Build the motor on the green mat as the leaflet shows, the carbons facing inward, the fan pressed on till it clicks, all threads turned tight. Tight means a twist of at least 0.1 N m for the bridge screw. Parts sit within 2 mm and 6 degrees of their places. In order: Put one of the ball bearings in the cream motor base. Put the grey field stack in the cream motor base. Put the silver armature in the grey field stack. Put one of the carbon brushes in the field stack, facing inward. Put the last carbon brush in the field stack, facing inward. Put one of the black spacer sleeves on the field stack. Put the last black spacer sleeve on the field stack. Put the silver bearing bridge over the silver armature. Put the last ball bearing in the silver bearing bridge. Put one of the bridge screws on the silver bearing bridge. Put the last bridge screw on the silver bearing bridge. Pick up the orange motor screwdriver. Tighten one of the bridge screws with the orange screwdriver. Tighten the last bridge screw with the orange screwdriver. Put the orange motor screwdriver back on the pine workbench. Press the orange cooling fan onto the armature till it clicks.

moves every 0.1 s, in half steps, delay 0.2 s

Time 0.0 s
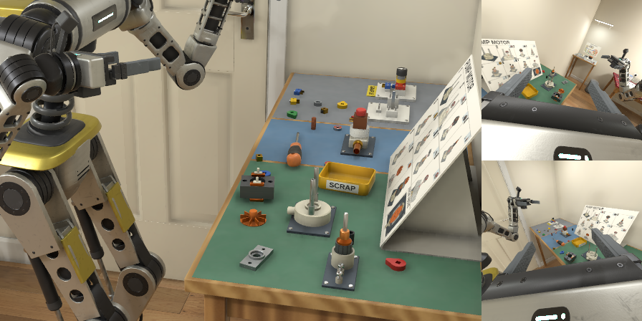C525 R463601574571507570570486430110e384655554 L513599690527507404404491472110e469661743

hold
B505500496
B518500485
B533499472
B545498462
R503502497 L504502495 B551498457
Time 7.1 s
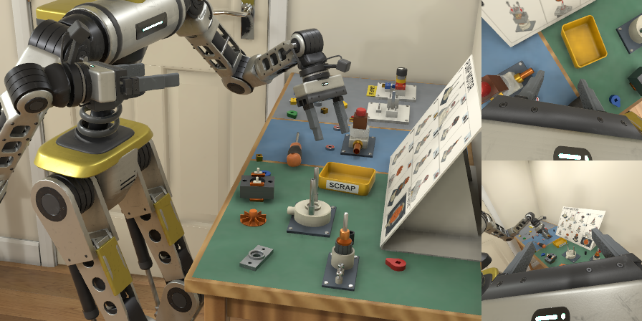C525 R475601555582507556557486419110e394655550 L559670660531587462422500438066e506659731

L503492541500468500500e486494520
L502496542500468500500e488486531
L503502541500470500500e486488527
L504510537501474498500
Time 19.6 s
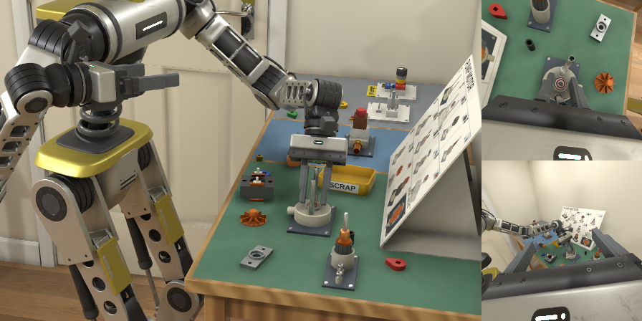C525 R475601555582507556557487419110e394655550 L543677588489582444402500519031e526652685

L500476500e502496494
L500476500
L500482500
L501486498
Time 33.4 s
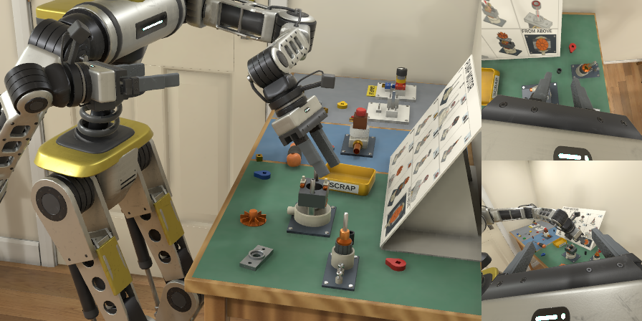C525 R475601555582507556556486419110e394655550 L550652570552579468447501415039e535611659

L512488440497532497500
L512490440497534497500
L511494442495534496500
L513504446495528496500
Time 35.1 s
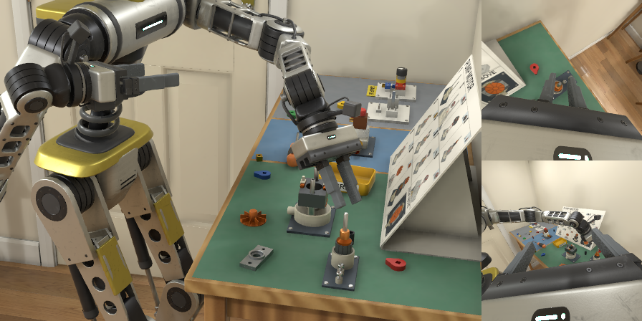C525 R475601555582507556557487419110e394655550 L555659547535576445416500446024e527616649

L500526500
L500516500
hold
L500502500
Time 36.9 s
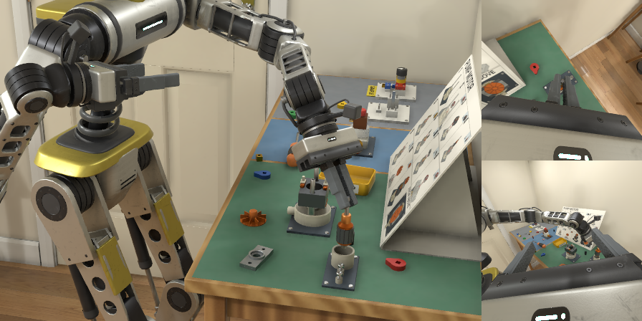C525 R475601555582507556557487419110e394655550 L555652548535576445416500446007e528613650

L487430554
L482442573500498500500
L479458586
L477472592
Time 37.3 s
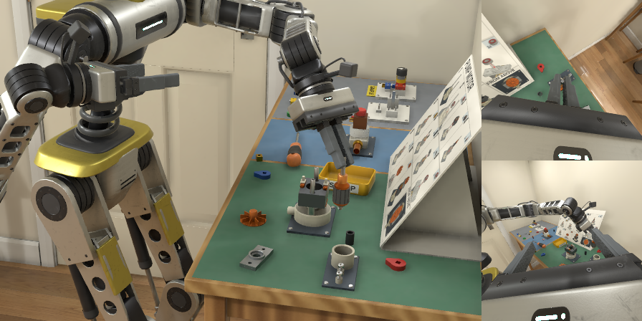C525 R475601555582507556557487419110e394655550 L552637561536575445416500445007e536606660

L474484595
L474500595
L477516592
L482534570
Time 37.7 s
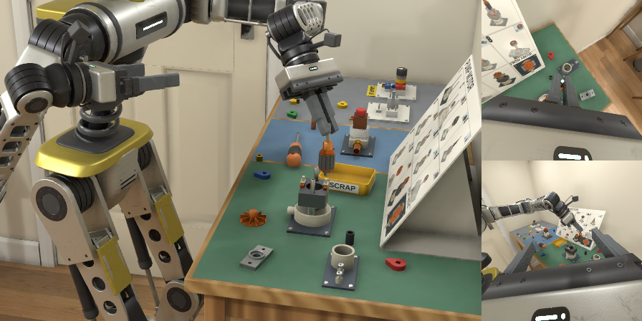C525 R475601555582507556557487419110e394655550 L546635582536575445416500445007e543606679

L491548536
L497550510
L499538502
L499524502e501506506
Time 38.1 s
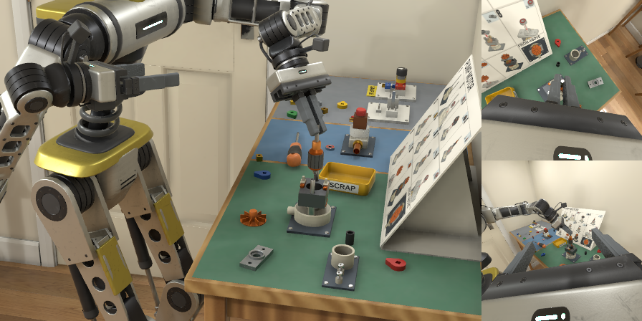C525 R475601555582507556557487419110e394655550 L544645589536576445416500445007e544611688

L500510500
L500502500
L500500500
hold
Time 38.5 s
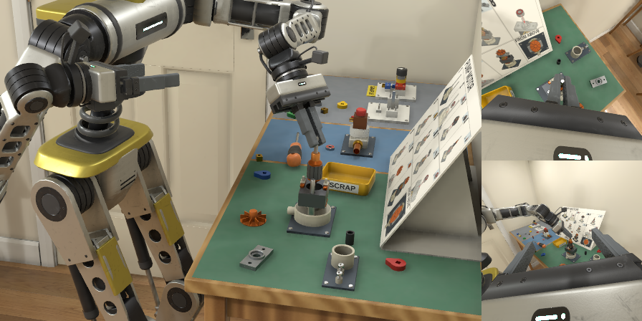C525 R475601555582507556557487419110e394655550 L545647589536576445416500445007e544612688

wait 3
L500500500
L500502500
L500506500
L500508500
L500508500
L500510500
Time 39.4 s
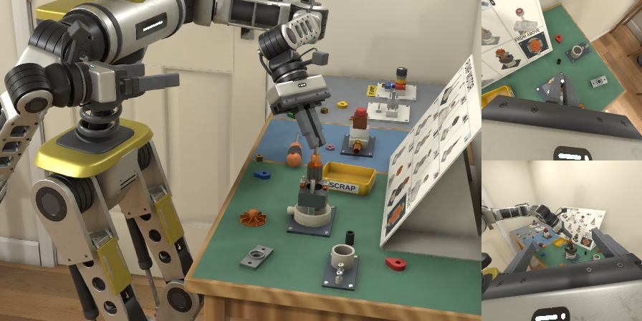C525 R475601555582507556557487419110e394655550 L545648589536576445416500445007e544613688

L500510500
L500508500498498499500
L502508501
L499510502
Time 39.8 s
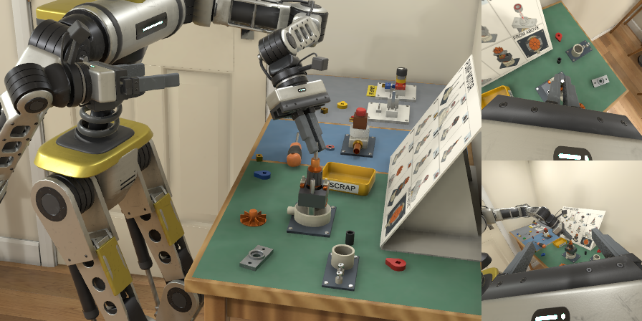C525 R475601555582507556557487419110e394655550 L545651589537575445417500445007e544615688

L500510500
L500510500
L499510502
L499510502
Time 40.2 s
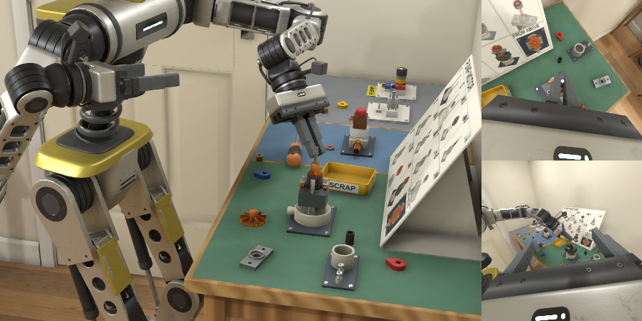C525 R475601555582507556557487419110e394655550 L545653589537575445417500444007e544616688

L500508500
L500508500
L500508500
L500510500
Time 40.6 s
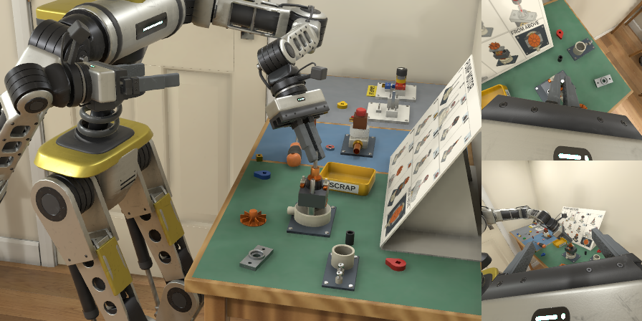C525 R475601555582507556557487419110e394655550 L545655589537575445417500444007e544617689

L500510500
L500510500
L500508500
L500508500
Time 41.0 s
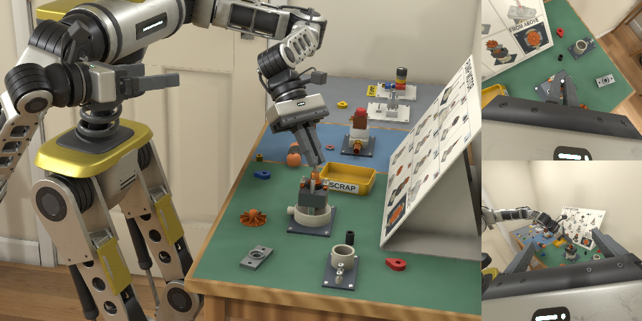C525 R475601555582507556557487419110e394655550 L545658589537575445417500444007e543619689

L500506500
hold
hold
L500500500500500500510
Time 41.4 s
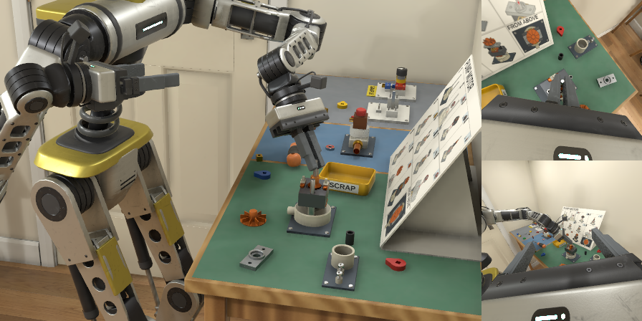C525 R475601555582507556557486419110e394655550 L545659589537575445417500444007e543619689

L500500500500500500509
hold
L500498500
L500492500
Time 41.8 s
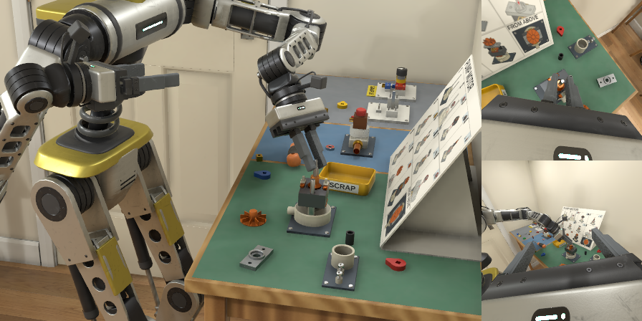C525 R475601555582507556557487419110e394655550 L545659589537575445417500444016e543619689

L500484500
L500476500
L500470500500500500522
L500466500
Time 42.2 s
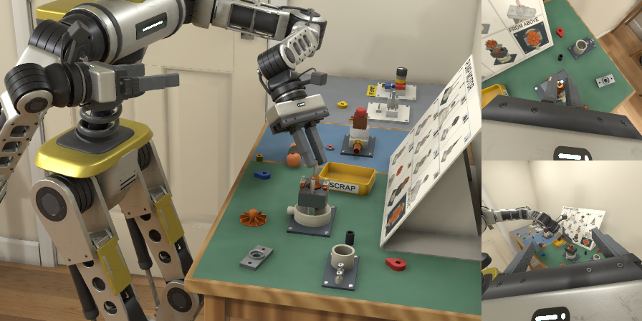C525 R475601555582507556557487419110e394655550 L545656589537575445417500444016e543618689

L500466500
L500474500
L500484500
L500492500
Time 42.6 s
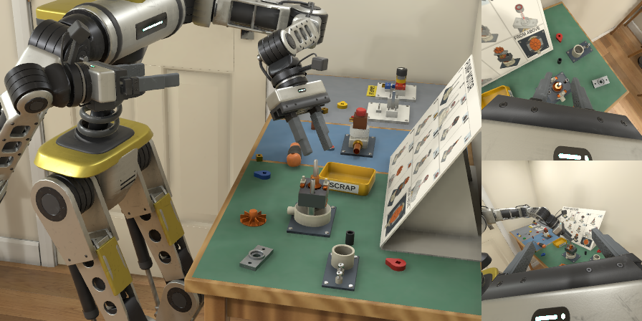C525 R475601555582507556557487419110e394655550 L545649589537575445417500444038e544614688

hold
hold
L500500500
L500500503500500500505
L503500518502494501500e503492515
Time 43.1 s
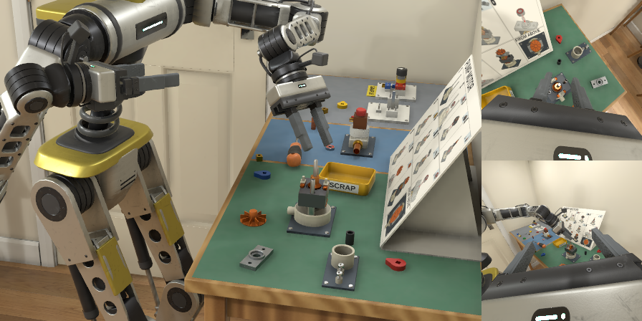C525 R475601555582507556557487419110e394655550 L545648589537575445417500444038e544614688

L507500539503486503508
L510500564503476503500
L513500585505470504505
L516500595505468504500
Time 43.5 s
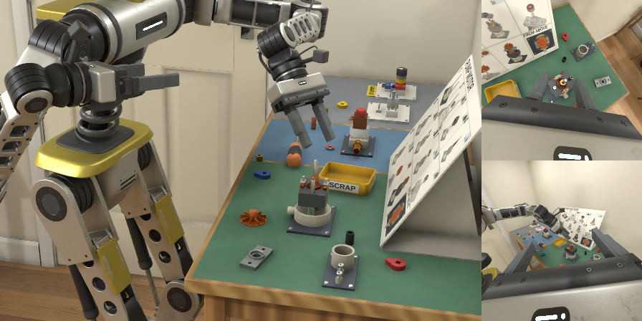C525 R475601555582507556557487419110e394655550 L546648600542577452425500434053e545613693

L516500601503466505506
L515500602505466507500
L515500602505468507500e488490565
L515500602505468507500e486484568
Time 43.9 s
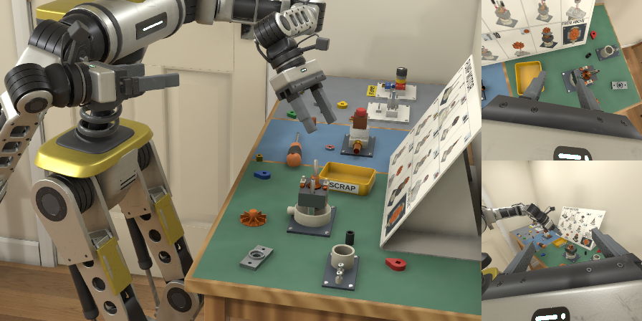C525 R475601555582507556557487419110e394655550 L550648619549579464442499419059e544613707

L515500602503466505500
L515500602503466505500
L513500601503466505500
L513502601502466507500
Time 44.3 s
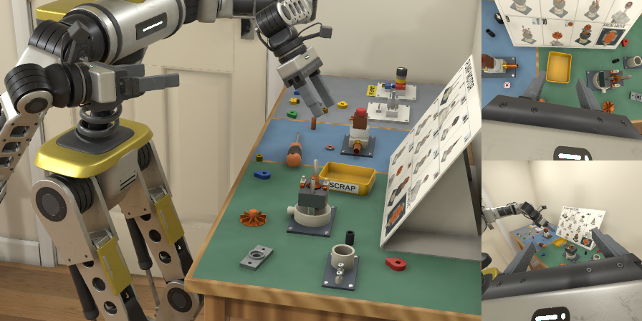C525 R475601555582507556557487419110e394655550 L553647645553583481467499406059e539610724

L513502601502468507500
L512502603502468507500
L511502601502466507500
L512502600502466507500
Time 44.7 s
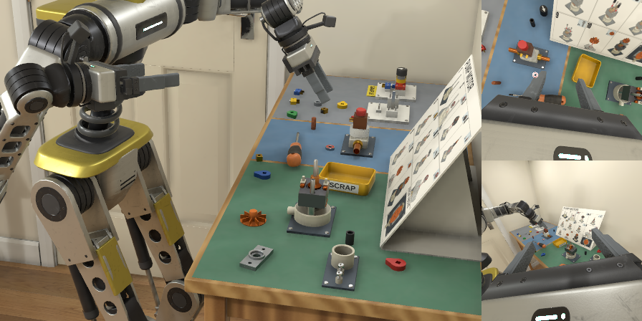C525 R475601555582507556557486419110e394655550 L556648668552585495492499400059e530609740

L512504600501468506500
L512504600499468507500
L509506600499468507500
L512510600499466507500
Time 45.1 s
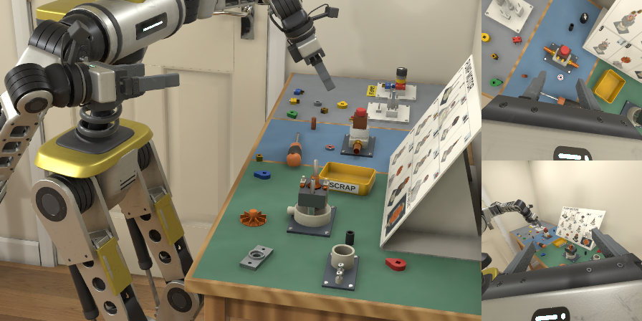C525 R475601555582507556557486419110e394655550 L558649687547588506514499401059e517606754

L512512600499466507500
L510514598499468504500
L510518596499468504500
L510524596498468506500
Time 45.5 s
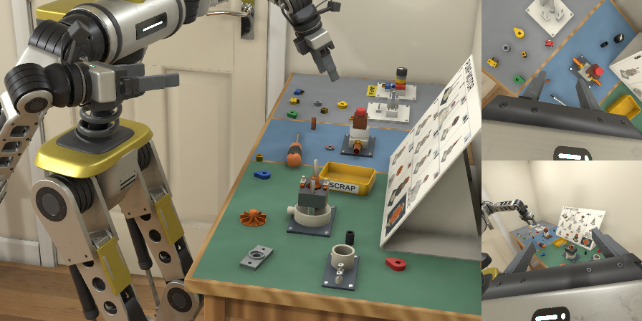C525 R475601555582507556557487419110e394655550 L561651709540590516539500408059e503602763

L510530593498468506500
L508542589496466505500e470498512
L507554578496468505500
L505562558496472505500
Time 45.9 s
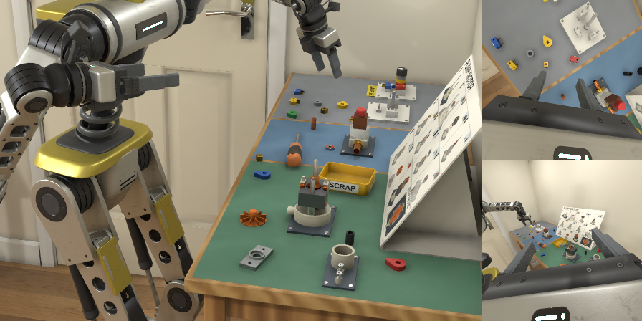C525 R475601555582507556557486419110e394655550 L563658730531592523561500421059e494600767

L502564535497476503500
L500550516499486502500
L500534503500494500500
L498520499
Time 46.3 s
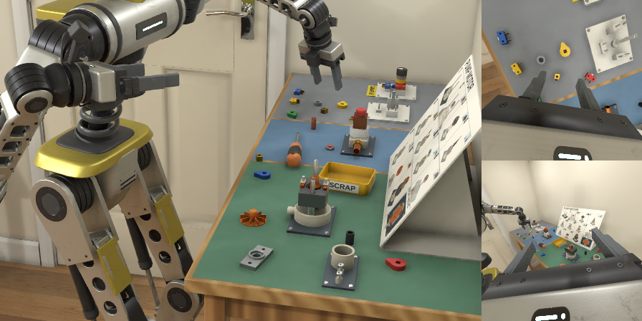C525 R475601555582507556557487419110e394655550 L564672739524593526574500433059e495600766

L500510500
hold
hold
hold
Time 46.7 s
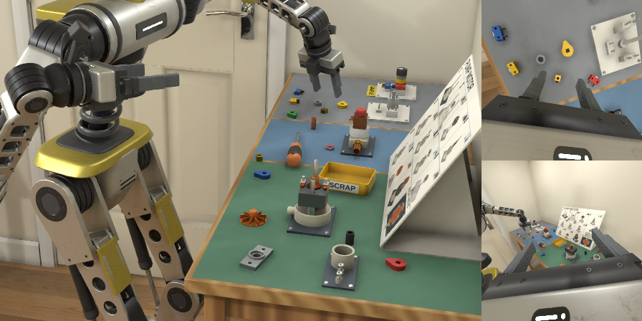C525 R475601555582507556557487419110e394655550 L564674739524593526574500433059e496601766

L499510502500502500466
L496524505500504500500
L497538507
L499544504
L500540500
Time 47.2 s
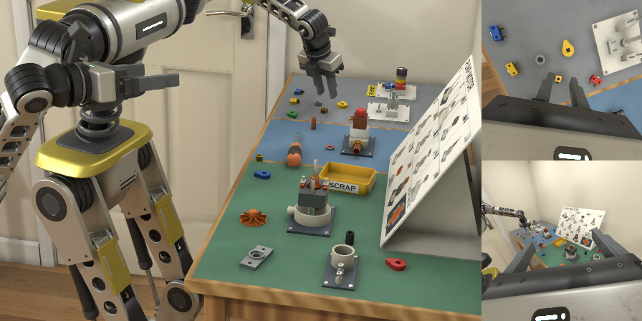C525 R475601555582507556557487419110e394655550 L563678740525593526573500432025e496601766

L500530500
L499518502
hold
L500502500
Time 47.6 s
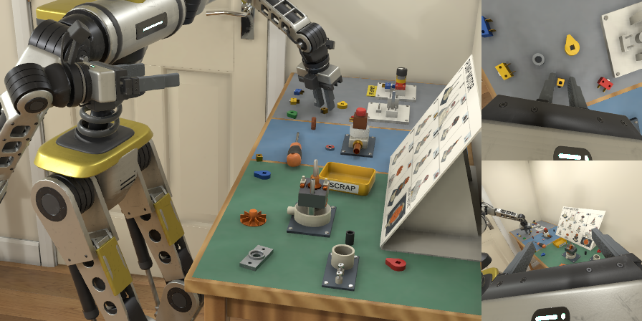C525 R475601555582507556557487419110e394655550 L563686740525593526573500432025e498602765

hold
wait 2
L500500500500500500475
hold
hold
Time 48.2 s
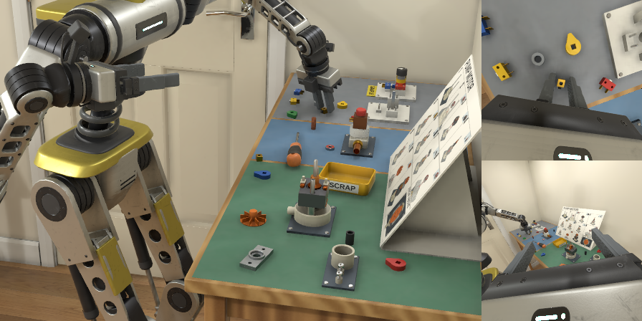C525 R475601555582507556557487419110e394655550 L563686740525593526573500432020e499602765

hold
L500490500
L500474500
L499454494500504500500
